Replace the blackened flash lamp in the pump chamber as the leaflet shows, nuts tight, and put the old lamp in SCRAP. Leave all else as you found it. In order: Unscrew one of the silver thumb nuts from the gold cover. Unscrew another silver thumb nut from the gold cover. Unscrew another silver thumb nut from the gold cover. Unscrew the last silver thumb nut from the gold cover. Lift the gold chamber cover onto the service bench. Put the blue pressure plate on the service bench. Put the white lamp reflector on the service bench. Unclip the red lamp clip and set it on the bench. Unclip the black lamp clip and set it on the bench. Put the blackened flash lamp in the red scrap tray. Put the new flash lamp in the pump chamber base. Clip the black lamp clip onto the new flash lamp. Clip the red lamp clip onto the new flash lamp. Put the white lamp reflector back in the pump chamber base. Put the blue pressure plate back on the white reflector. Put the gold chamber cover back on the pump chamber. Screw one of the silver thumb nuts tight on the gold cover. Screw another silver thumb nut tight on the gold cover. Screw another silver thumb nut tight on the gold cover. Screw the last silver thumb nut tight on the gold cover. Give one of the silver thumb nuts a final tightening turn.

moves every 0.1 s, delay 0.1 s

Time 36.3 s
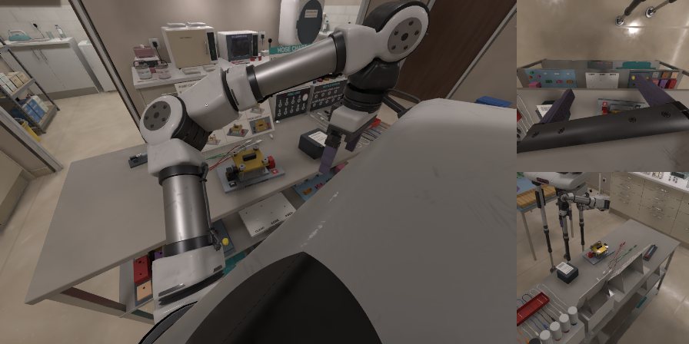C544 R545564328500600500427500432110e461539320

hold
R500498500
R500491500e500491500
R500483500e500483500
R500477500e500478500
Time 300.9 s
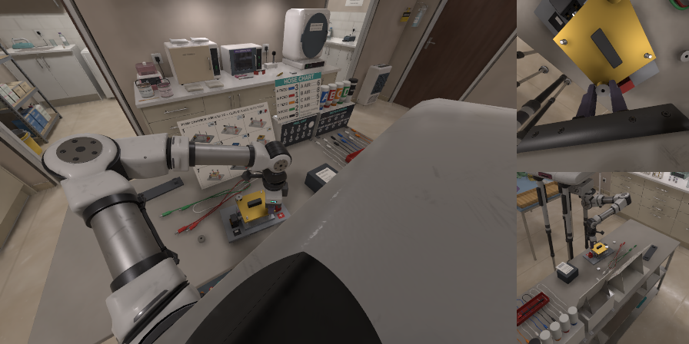C544 R509627337499600500520500598024e427550305

R500500499499558500500
R500500499500560500500e495517502
R500500499500560500500
R500500499499560500500
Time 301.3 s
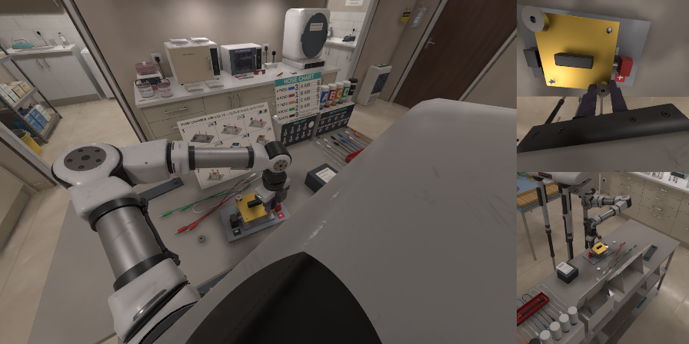C544 R509628337499600500587501549023e426556306

R500500499499560500500
R500500499500560500500
R500500500500560500500e499514502
R500500500500560500500
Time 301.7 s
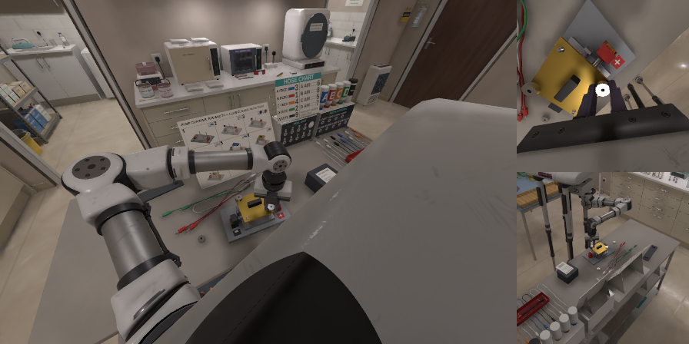C544 R509628337499600500588500452022e425561307

R500500500500560500500
R500500500500560500500
R500500500500559500500
R500500500500559501500
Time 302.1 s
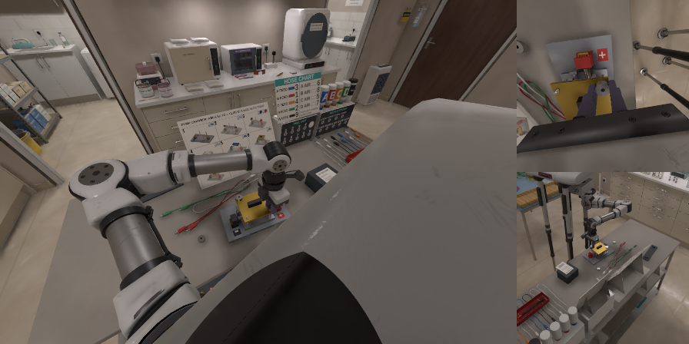C544 R509628337500600500528500404022e424565307

R500500499500560501500e500511502
R501500499500560500500
R501500499499560500500
R500500499499560500500
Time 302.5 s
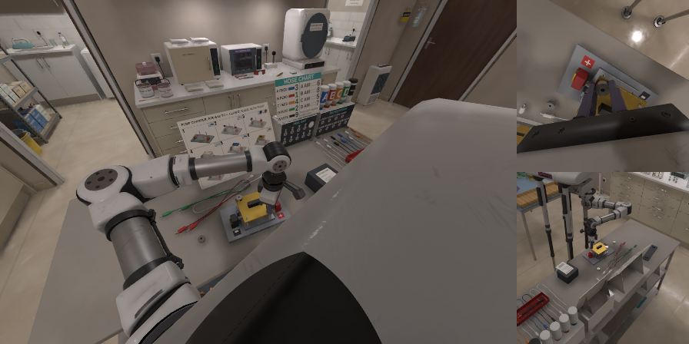C544 R510628337500600500443500418022e424569307

R500500499500560500500
R500500499500560501500
R500500499500560501500e502508502
R500500499499560501500
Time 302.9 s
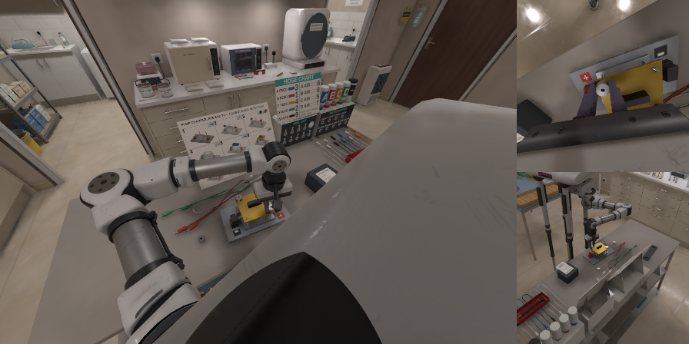C544 R510628337500600500400500493022e424572308

R500500499499560501500
R500500499500560501500
R500500499500556500500
R500500499500535500500
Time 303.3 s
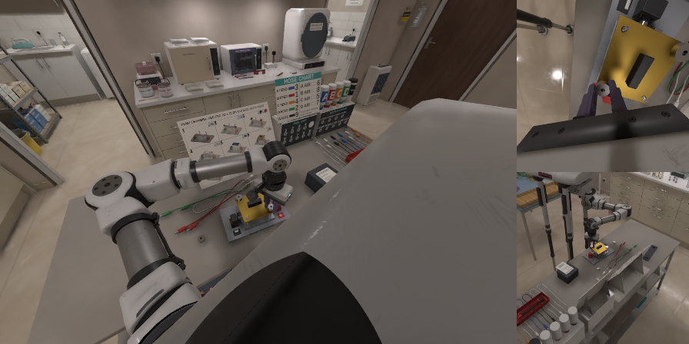C544 R510627337500600500432500574022e424574308

hold
hold
hold
R500500499500500500510
R500500499500497500508
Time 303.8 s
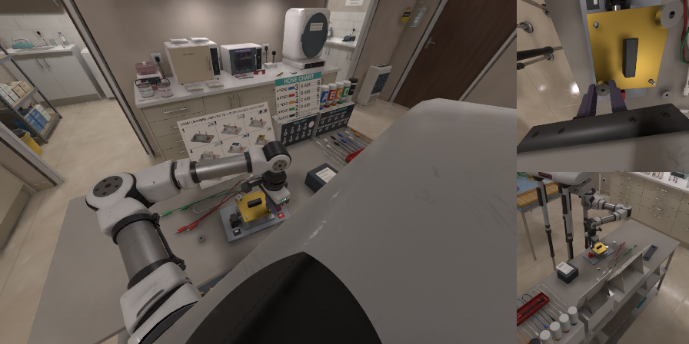C544 R510627337500600500449500586022e424574308

R500500499500487500500
R500500499500474500500e500500500
R500500499500458500500
R500500500500446500500
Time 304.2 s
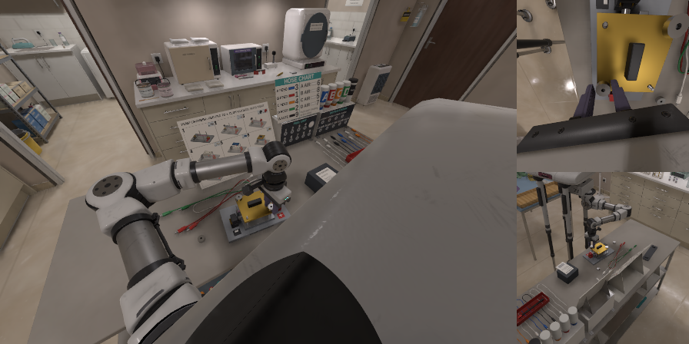C544 R510627337500600500428500569030e424573308

R500500500500441500500
R500500500500441500500
R500500500500441500500e500496500
R500500501500440499500
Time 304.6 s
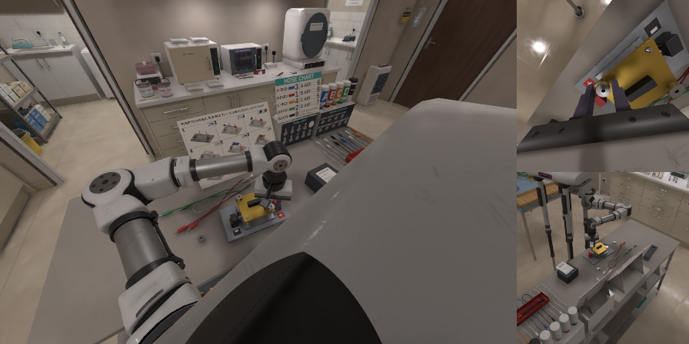C544 R510627337499600500402499478030e424571308

R500500500500440499500
R499500500500440500500
R499500500500440500500
R500500500500440500500
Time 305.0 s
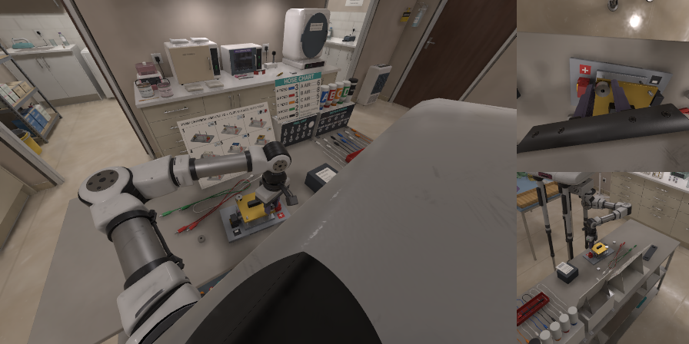C544 R509628337499600500447499415030e424568307

R500500500500440500500
R500500500500441500500e501495500
R500500500500441500500
R500500500501440500500
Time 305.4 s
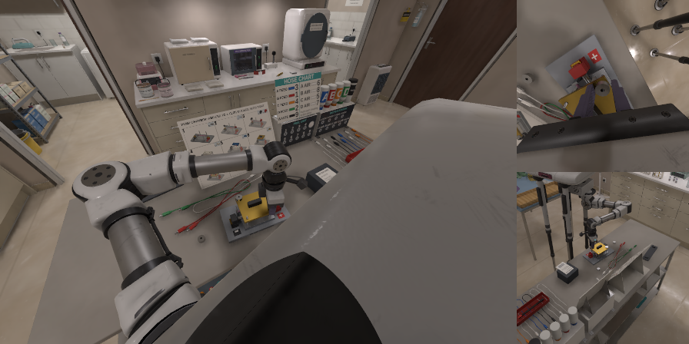C544 R509628337499600499533500406030e425565307

R500500500501440500500
R500500500500440499500
R500500500500440499500
R500500500500441500500
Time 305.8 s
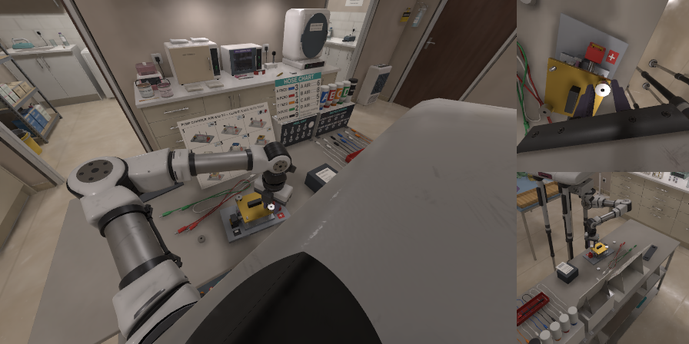C544 R509628337500600500595500467030e425560306

R501500500500441500500
R500500500500444500500
R500500500500465500500
R500499500500488500500
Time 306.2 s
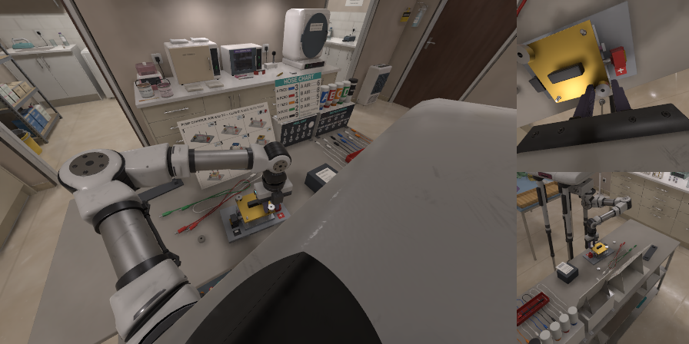C544 R510628337499600500587501550030e426556306

R500500500500498500500
hold
R500500500
R500500500500501500487
hold
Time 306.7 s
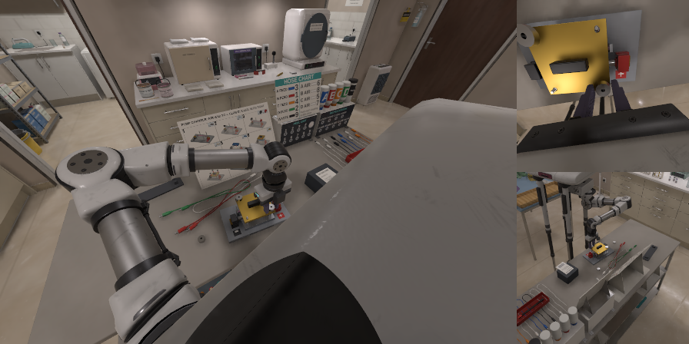C544 R510628337499600500586501551030e426556306

R500500500500503500500
R500500500500513500500
R500500500500525500500
R500500500500541500500e497511501
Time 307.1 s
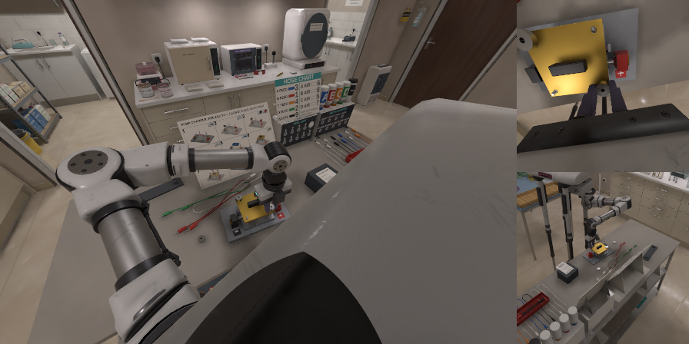C544 R510628337500600500594501533022e426557306

R500500500500553500500
R500500500500558500500
R500500500500560500500
R500500500500560500500
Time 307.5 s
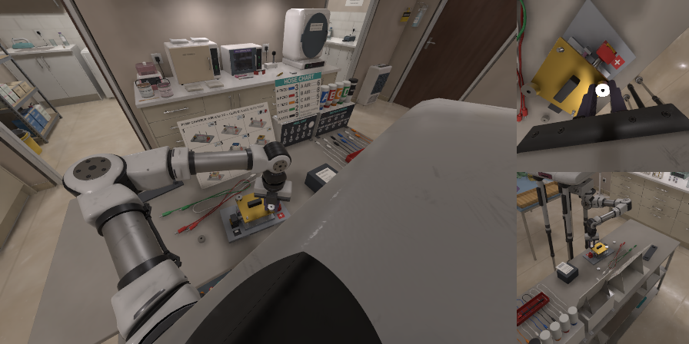C544 R510628337500600500593500462022e425562307

R500500500500560500500e498512501
R500500500500560500500
R500500500500559501500
R500500500500559501500
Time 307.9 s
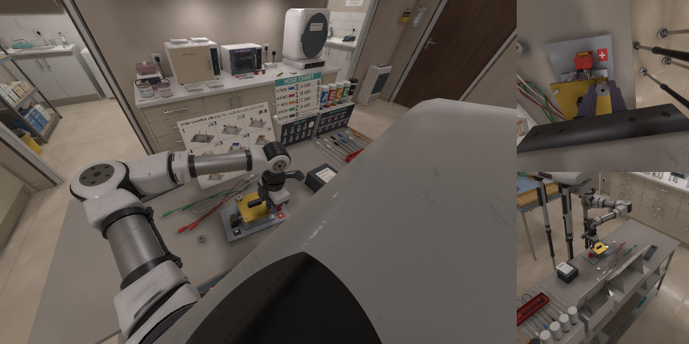C544 R509628337500600500528500404022e424566307

R500500500500560500500e500509501
R501500499500560500500
R500500499500560500500
R500500499500560500500e501508501
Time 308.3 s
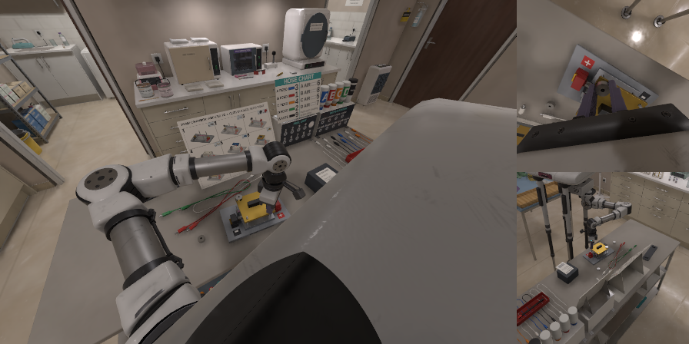C544 R510628337499600500443500418022e424569307

R500500499500560500500
R500500499500560500500
R500500499500560501500e500507501
R500500499500560501500
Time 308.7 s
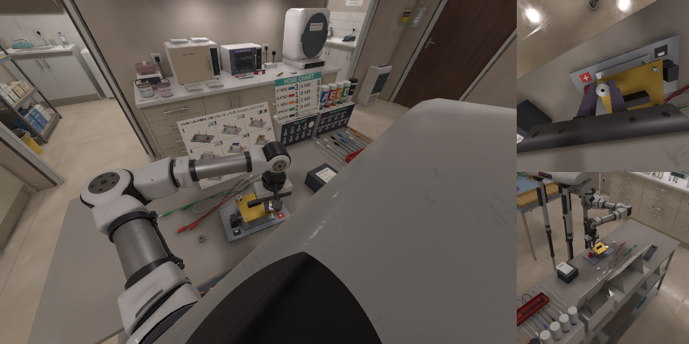C544 R509628337500600500400500505022e424572308

R500500499500560501500
R500500499500560501500
R500500499500556501500e501505501
R500500499500535501500
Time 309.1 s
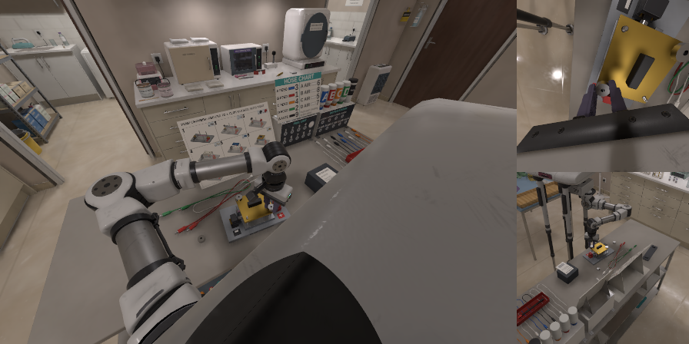C544 R510627337500600500440500580022e424574308

hold
hold
hold
R500500499500500500510
R500500499500497500508
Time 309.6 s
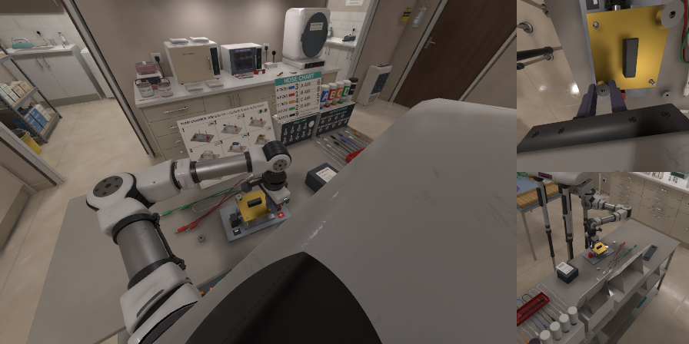C544 R510627337500600500449500586022e424574308

R500500499500487500500
R500500500500474500500
R499500500500459500500
R500500500500447500500
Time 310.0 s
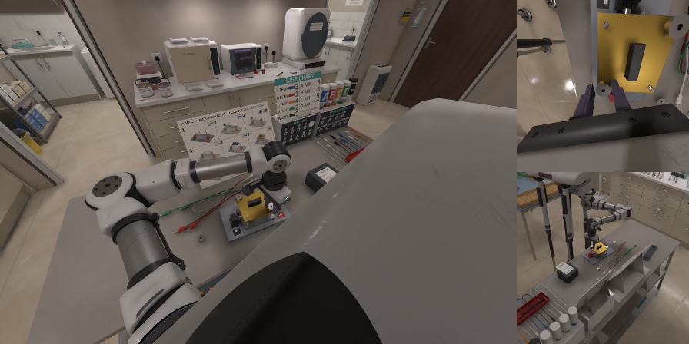C544 R510627337500600500421500561030e424573308

R500500500500441500500e499498500
R500500500500440500500
R500500500500440500500
R500500500500440499500
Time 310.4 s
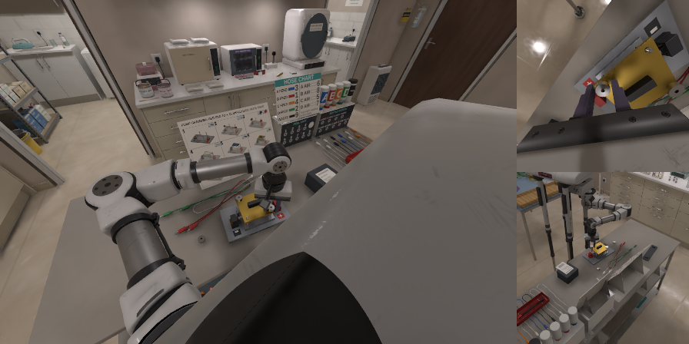C544 R510629337499600500401499488030e424573308

R500499500500440499500
R500500500500441500500
R500500500500441500500
R500500500500440500500
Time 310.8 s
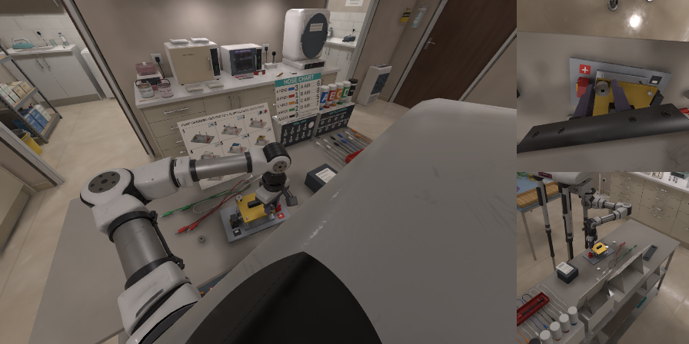C544 R510628337499600500457499410030e424569308

R500500500500440500500
R500500500500440500500
R500500500501440500500
R500500500501440500500
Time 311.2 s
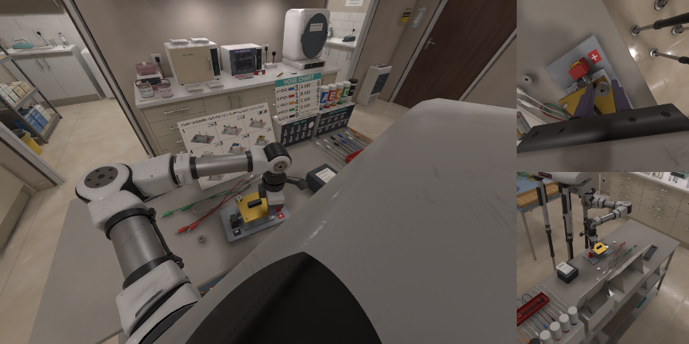C544 R509628337499600499533500406030e425565307

R500500500500441499500
R500500500500441499500
R500500500500440500500
R500500500500440500500
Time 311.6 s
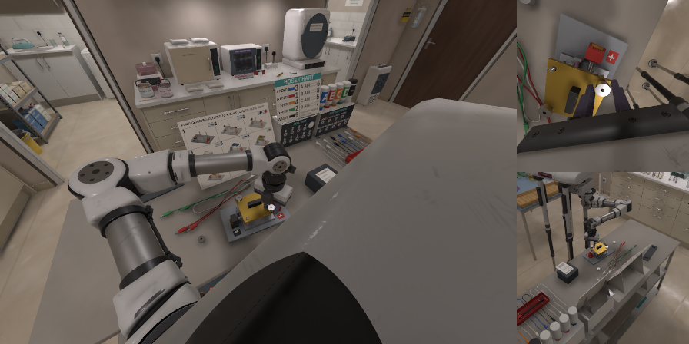C544 R510629337500600500594500467030e425561307

R500500500500440500500
R500500500500445500500
R500499500500466500500
R500500500500487500500
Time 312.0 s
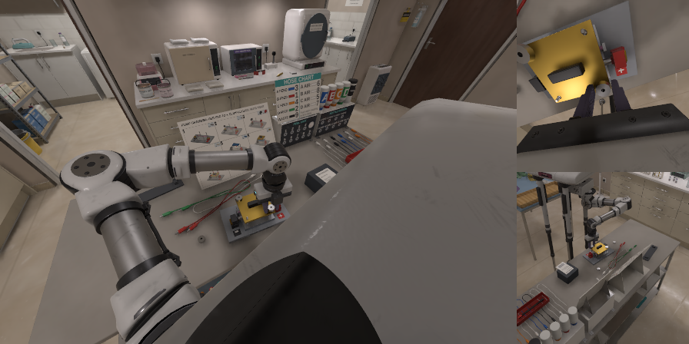C544 R510628337500600499587501549030e426557306

hold
R500500500
R500500500500501500487
hold
R500500500500503500500
